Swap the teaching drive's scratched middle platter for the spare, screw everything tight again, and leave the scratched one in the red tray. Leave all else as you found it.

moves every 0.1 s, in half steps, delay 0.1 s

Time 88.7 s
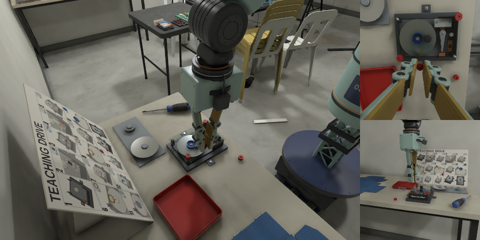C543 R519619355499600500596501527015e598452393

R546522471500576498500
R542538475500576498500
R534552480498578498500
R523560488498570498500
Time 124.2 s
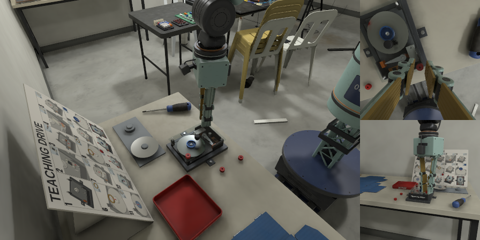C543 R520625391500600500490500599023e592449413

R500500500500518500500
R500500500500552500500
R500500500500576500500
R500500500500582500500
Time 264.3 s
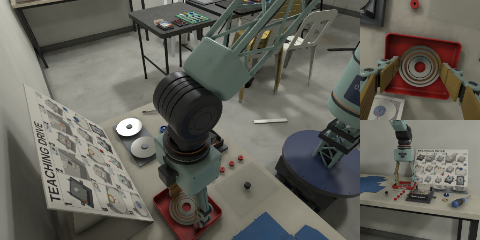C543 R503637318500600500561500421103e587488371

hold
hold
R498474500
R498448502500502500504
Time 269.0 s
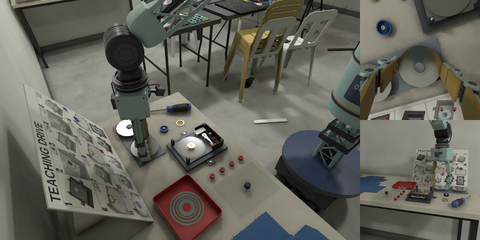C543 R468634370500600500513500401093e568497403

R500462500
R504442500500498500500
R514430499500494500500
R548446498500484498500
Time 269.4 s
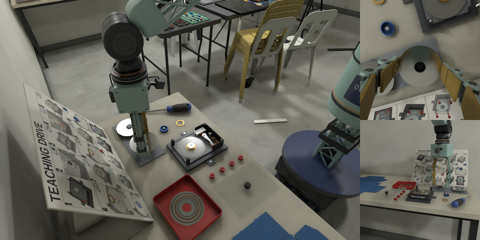C543 R468625370499600500514500401093e571488404

R585476496500474498500
R605496494500468498500
R609496494502466498500
R607500496502466496500
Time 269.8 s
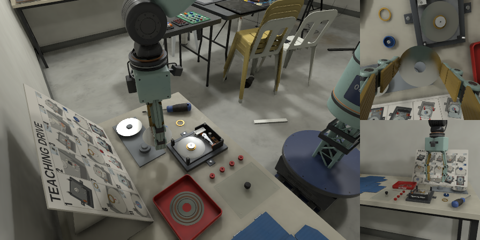C543 R486620369498600499533500406093e582468403

R603502495502468494500
R583518496500474494500
R556538496500482494500
R526550500500490494500
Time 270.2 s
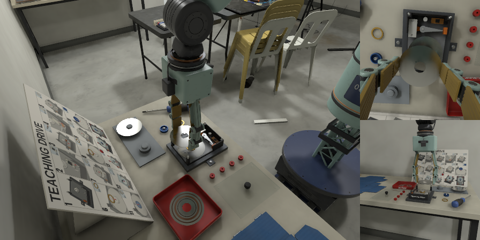C543 R505622368498600500553501415093e589459401

R508542501
R498524500
R498508500
hold
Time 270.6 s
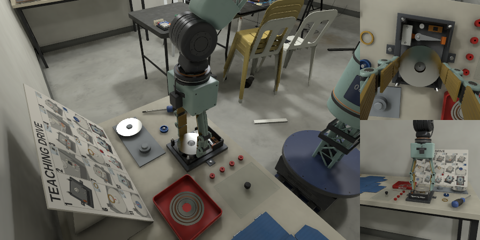C543 R507630368501600500555500416093e586463400

hold
R502510500
R502518500
R500522500
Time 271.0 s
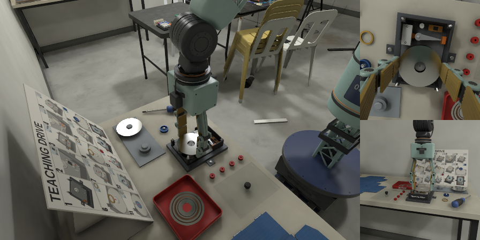C543 R508631368500600500555500416093e586464400

R498516500
R500508500
hold
hold
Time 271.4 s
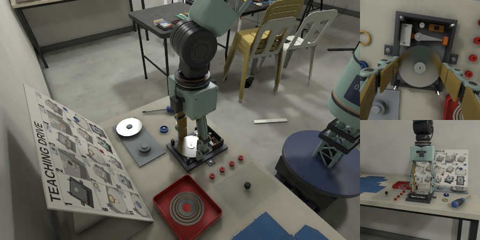C543 R507633368500600500555500416093e585465399

R500502500500500500515
hold
hold
hold
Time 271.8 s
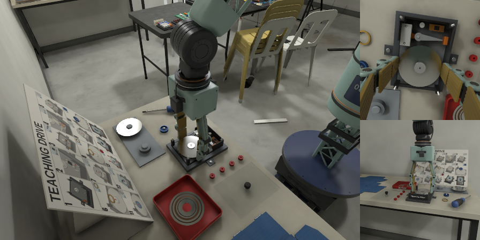C543 R507633368500600500555500416108e585465399

hold
hold
R500478500
R500454502
R499428510
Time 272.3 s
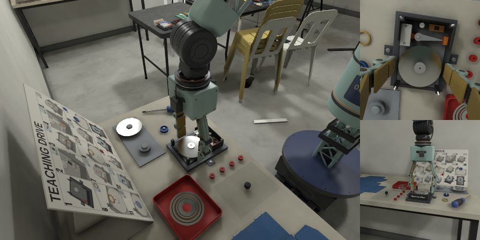C543 R507631368500600500555500416108e587462400

R494424522500500500460
R486442551500500500460
R476468578500500498460
R473492596
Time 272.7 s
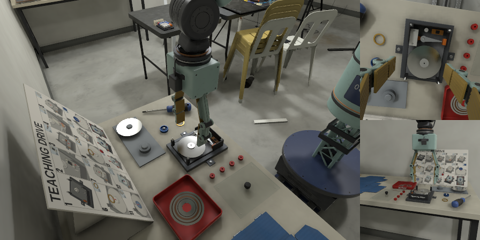C543 R505617378499600500555500417108e590455408

R473498600
R473508598
R476522588
R484548559504500502460
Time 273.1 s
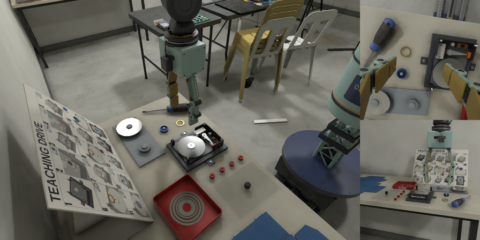C543 R500617397501600499555498417093e585456420

R492564529504500502460
R497562508504500502473
R500544502
R502522500
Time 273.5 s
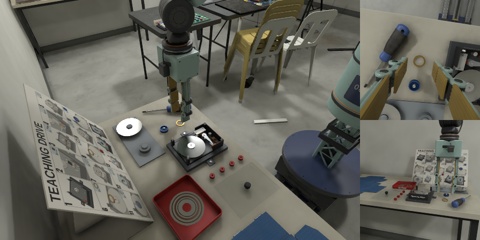C543 R498629403500600500555500416045e580463421

hold
R500498500500500500500
hold
hold
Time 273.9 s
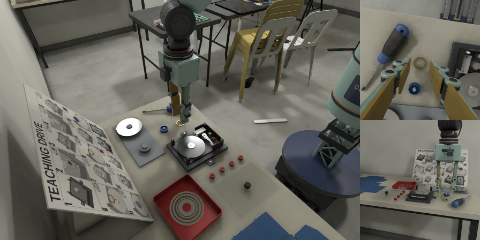C543 R498631403500600500555500417044e580463421

R500514500
R498528500
R498532500
R500524500
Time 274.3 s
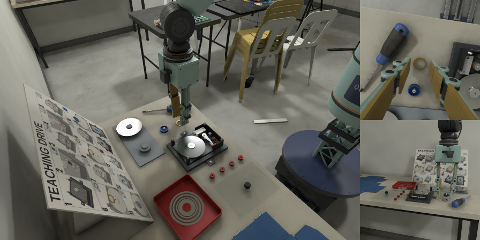C543 R498635403500600500555500417044e578466421

R500516500
R500512500
R500506500
hold
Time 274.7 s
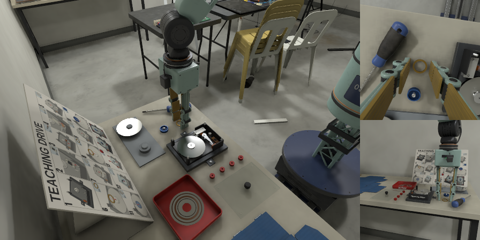C543 R498637403500600500555500417044e577467420

hold
R500506500500500500490
R500506500500500500490
R500506500500500500490
R500506500500500500485
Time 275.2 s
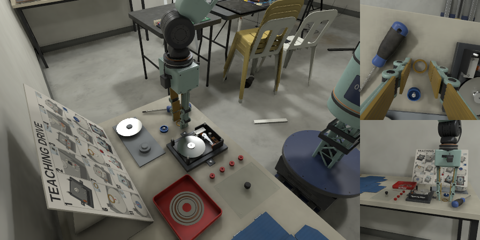C543 R498637403500600500555500417034e577467420

hold
hold
R500506500500500500492
hold
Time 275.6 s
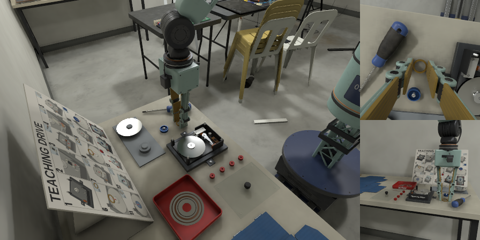C543 R498637403500600500555500417032e577467420

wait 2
R500488500
R500468498
R505436488
R508422473
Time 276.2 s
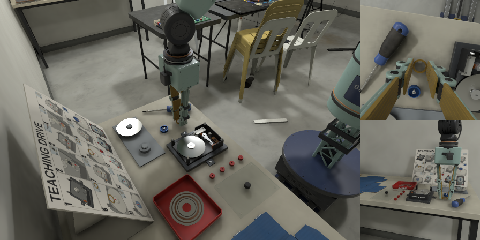C543 R498631402499600500555500416032e580463421

R516430441
R524450412
R530476392
R530494390
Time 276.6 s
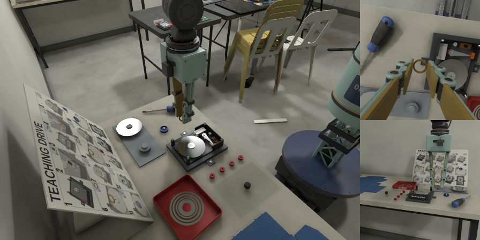C543 R503619385499600501555501416032e587456411

R525518400
R522532419
R513542453
R505542484
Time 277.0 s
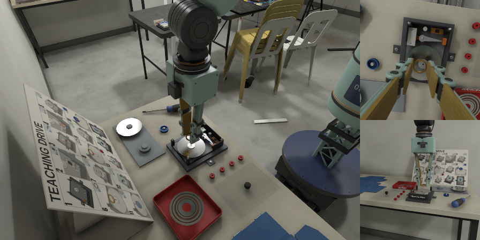C543 R507625368500600502555501417032e588460400

R500528502
hold
R500498502
hold
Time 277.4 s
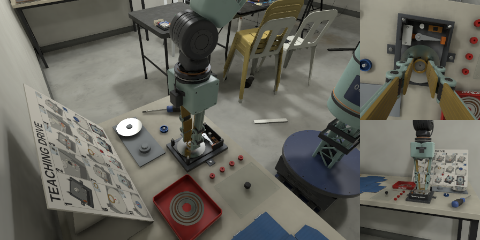C543 R507628369500600500555500417032e587462400

R500502500
R500506500
R498512498
R498514498
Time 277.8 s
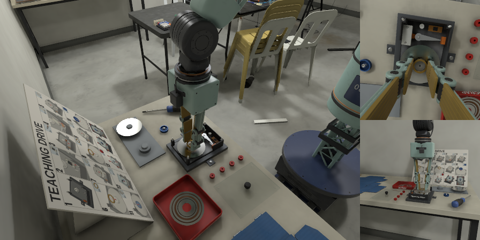C543 R507630368500600500555500417032e586463400

R500512500
hold
R500504500
hold
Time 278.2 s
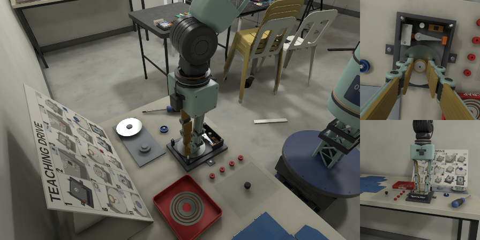C543 R507631368500600500555500417032e586464400

hold
R500500500500500500512
hold
hold
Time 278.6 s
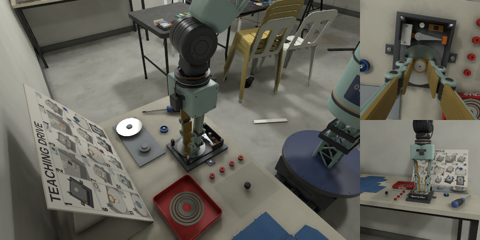C543 R507631368500600500555500417044e586464400

hold
hold
hold
R500476500
R494452504500500500540
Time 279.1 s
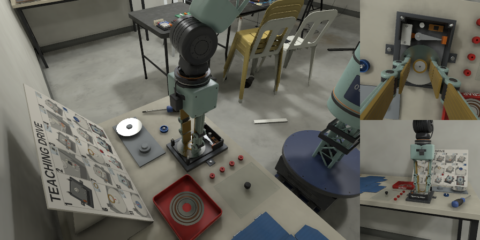C543 R507628368500600500555500417044e586463400

R469440516500500500540
R442450528500500500540
R417474538500500498540
R405492543500500498540
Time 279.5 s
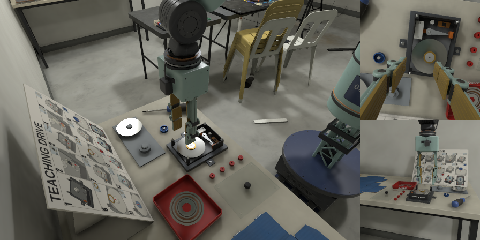C543 R494619374500600500555500417084e585463405

R398504547500500500530
R398504549
R398502547
R396504547
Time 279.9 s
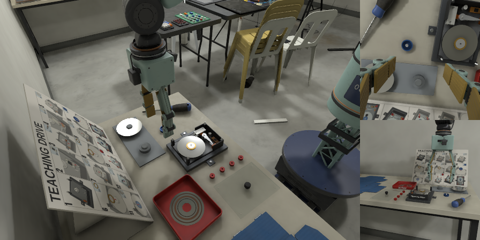C543 R476619383502600500555499417108e574478411

R396504549
R400506547
R413528540
R432546529
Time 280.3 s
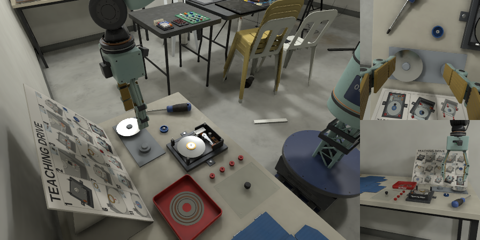C543 R454622393502600500555499417108e564499417

R459554517
R483546509
R496526502
hold
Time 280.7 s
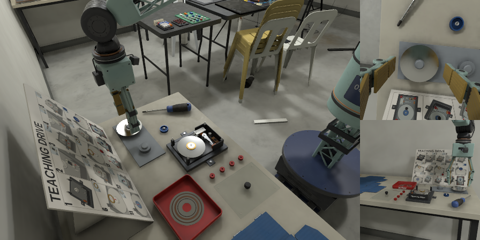C543 R450629395501600500555499417108e560510418

hold
hold
R500516500
R500528500
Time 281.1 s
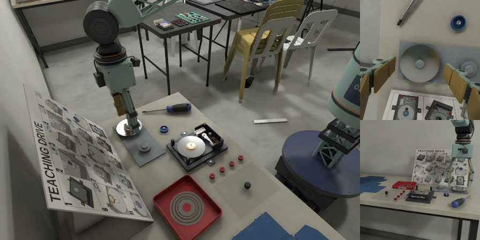C543 R450631395500600500555500417108e560510418

R500532500
R500520500
hold
hold
